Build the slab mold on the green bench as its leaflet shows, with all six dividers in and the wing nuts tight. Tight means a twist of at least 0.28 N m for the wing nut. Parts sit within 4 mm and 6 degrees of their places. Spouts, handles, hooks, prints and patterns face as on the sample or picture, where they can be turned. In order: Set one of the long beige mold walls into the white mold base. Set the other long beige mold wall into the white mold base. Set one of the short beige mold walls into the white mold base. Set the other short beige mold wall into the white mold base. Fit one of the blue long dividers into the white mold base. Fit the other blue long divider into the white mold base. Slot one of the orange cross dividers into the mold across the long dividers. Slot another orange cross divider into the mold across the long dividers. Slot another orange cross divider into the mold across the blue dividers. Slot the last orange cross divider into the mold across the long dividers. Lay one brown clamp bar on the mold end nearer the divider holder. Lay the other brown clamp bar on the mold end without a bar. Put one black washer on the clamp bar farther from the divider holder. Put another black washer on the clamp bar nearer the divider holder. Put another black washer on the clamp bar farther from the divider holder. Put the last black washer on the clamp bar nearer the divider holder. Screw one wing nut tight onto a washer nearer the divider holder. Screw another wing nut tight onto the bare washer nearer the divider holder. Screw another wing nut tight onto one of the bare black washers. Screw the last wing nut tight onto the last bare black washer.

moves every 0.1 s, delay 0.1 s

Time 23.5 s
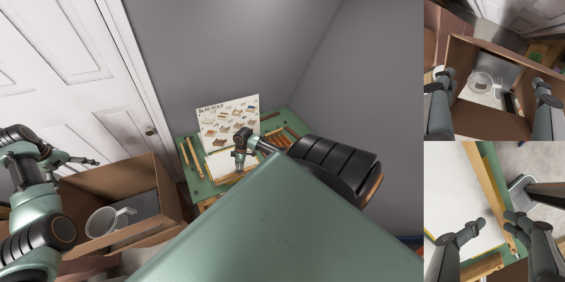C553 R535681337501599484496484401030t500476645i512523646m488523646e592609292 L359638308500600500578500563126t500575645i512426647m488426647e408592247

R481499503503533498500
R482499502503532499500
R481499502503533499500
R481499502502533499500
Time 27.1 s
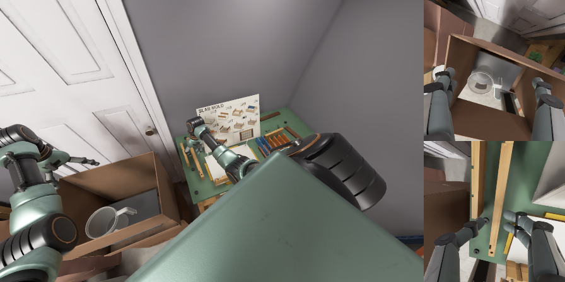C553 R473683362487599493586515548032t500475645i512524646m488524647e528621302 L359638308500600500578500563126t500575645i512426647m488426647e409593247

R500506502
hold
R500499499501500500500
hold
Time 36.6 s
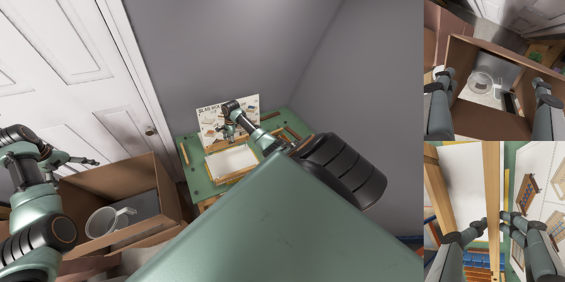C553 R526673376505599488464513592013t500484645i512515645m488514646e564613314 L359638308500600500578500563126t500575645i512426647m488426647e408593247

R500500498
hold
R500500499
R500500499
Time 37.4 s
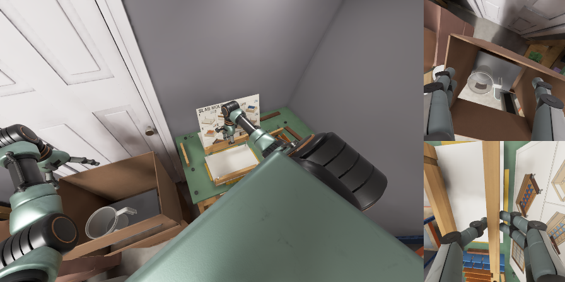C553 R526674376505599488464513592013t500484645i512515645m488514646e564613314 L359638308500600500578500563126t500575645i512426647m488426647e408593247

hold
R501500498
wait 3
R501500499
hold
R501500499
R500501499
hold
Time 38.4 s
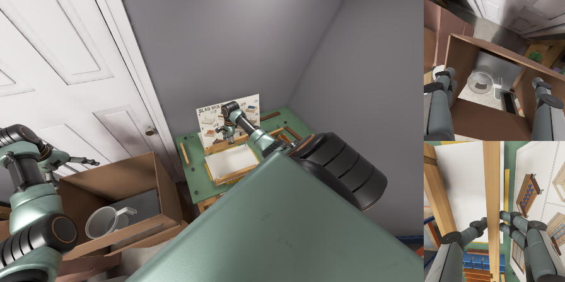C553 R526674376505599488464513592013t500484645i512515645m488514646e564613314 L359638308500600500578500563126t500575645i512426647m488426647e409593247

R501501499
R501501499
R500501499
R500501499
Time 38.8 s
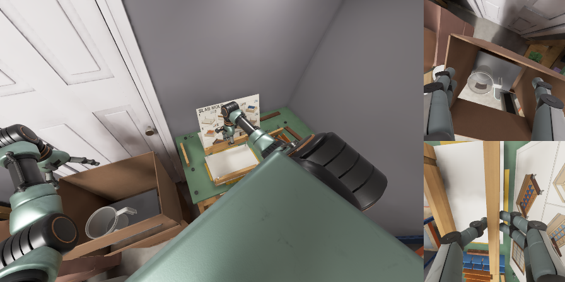C553 R526675376505599488464513592013t500484645i512515645m488514646e563614314 L359638308500600500578500563126t500575645i512426647m488426647e408593247

R501500499501500499500
R501500498
R500500498500501499500
R500501499500501499500
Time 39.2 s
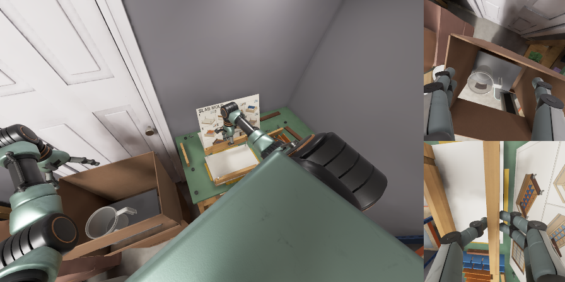C553 R525675376506599489464512593013t500484645i512515645m488514646e563614313 L359638308500600500578500563126t500575645i512426647m488426647e408593247

hold
R501499498t500519491i500487495
R501498498500500500500
R500498498
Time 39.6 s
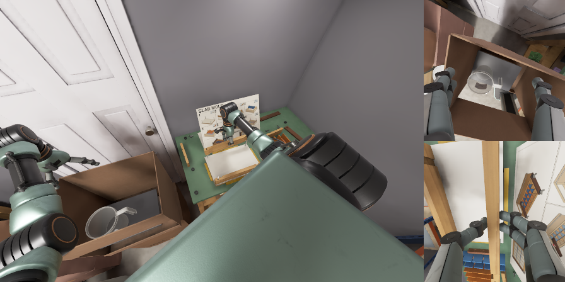C553 R525675376507599489465513593013t500484645i512515645m488514646e562614313 L359638308500600500578500563126t500575645i512426647m488426647e408593247

hold
R500497499
hold
R500499499
hold
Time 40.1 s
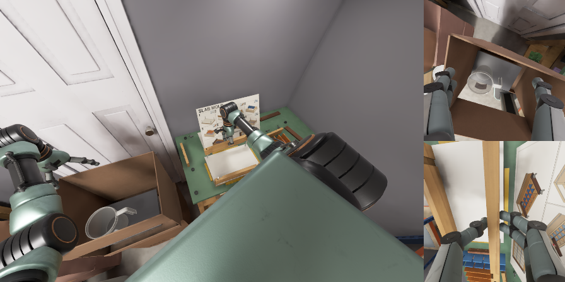C553 R525675376507599489465513593013t500484645i512515646m488514646e562614313 L359637308500600500578500563126t500575645i512426647m488426647e408593247

R500500499
R500501499
hold
R500500499
R500499500
R501498499
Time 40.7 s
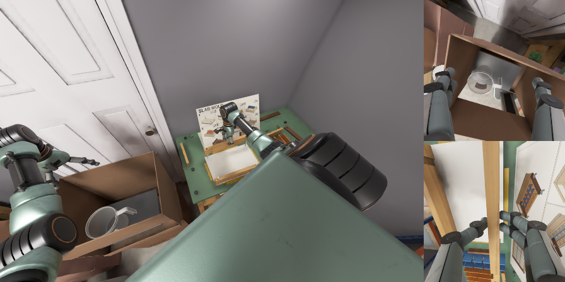C553 R525675376507599489465513593013t500484645i512515646m488514646e561614314 L359638308500600500578500563126t500575645i512426647m488426647e408593247

R502498499
R502497498
R502497497
R501498498
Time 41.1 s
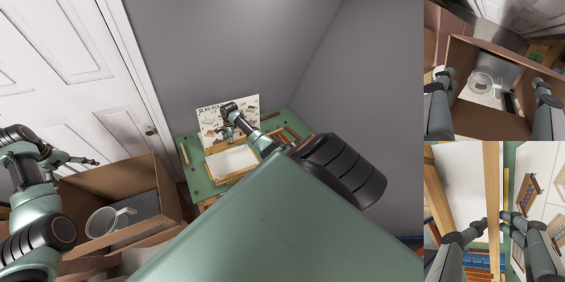C553 R525675376507599489465513593013t500484645i512515646m488514646e562614313 L359638308500600500578500563126t500575645i512426647m488426647e408593247

R501499499
R501500500
R500501499
hold
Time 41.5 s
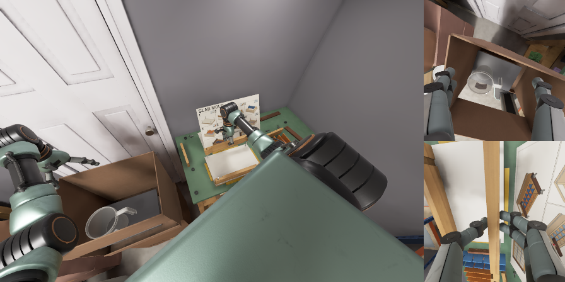C553 R525675376507599489465513593013t500484645i512515646m488514646e562614313 L359637308500600500578500563126t500575645i512426647m488426647e408593247

R501501499
R502500498
R501499497
R501499499
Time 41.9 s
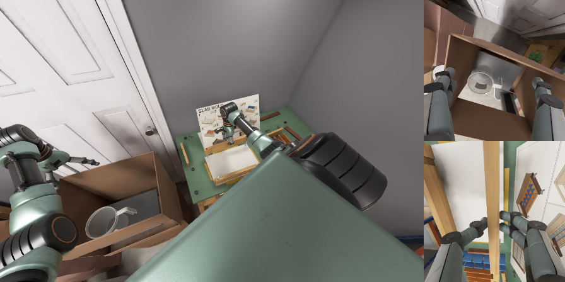C553 R525675376507599489465513593013t500484645i512515646m488514646e562614313 L359638308500600500578500563126t500575645i512426647m488426647e408593247

R500500500
hold
R501501499
hold
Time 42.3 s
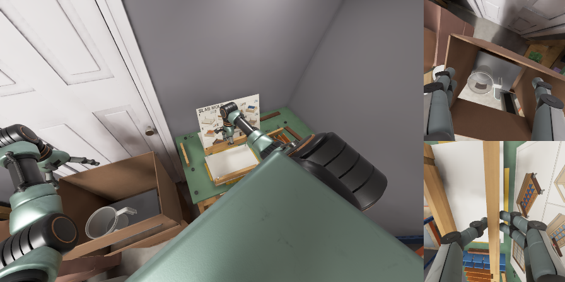C553 R525675376507599489465513593013t500484645i512515646m488514646e562614313 L359637308500600500578500563126t500575645i512426647m488426647e408593247

R500500498
R500499498
R499499498
R499498498
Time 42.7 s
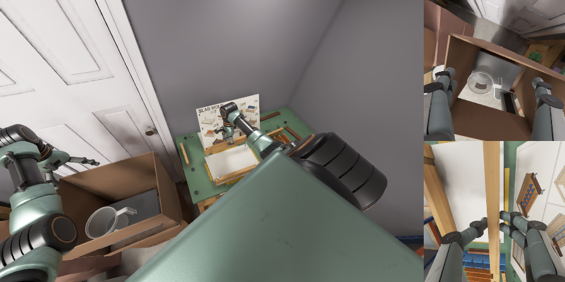C553 R525675376507599489465513593013t500484645i512515646m488514646e562614313 L359638308500600500578500563126t500575645i512426647m488426647e408593247

R498497499
hold
R497497498
R498496499
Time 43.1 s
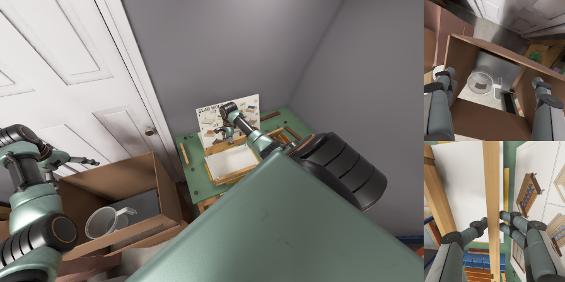C553 R525675376507599489465513593013t500484645i512515646m488514646e561614313 L359637308500600500578500563126t500575645i512426647m488426647e408593247

R499496500
R500497500
R501499499
R501500499
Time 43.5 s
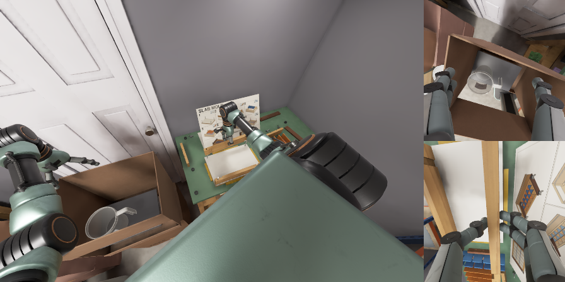C553 R525675376507599489465513593013t500484645i512515646m488514646e561614313 L359637308500600500578500563126t500575645i512426647m488426647e408593247

R501501499
R500501498
R500501498
R501501499
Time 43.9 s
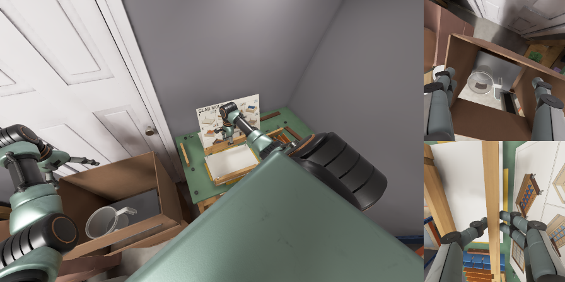C553 R525675376507599489465512593013t500484645i512515646m488514646e561614314 L359638308500600500578500563126t500575645i512426647m488426647e408593247

R501499499
hold
hold
R501500498
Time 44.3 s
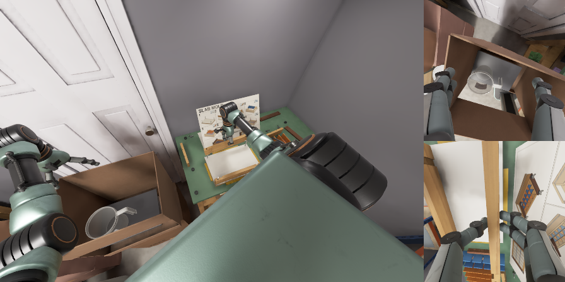C553 R525675376507599489465513593013t500484645i512515646m488514646e561614313 L359638308500600500578500563126t500575645i512426647m488426647e408593247

R501501498
hold
hold
R502500499
R503499499
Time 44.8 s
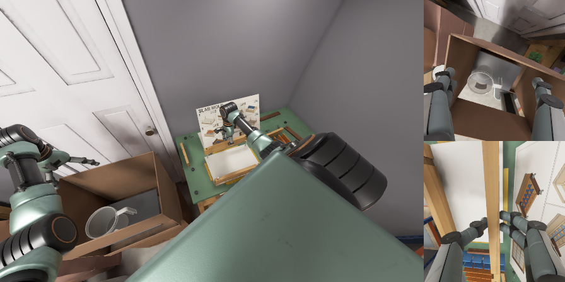C553 R525675376507599489465512593013t500484645i512515646m488514646e561614314 L359638308500600500578500563126t500575645i512426647m488426647e408593247

hold
R503498499
R502498498
hold
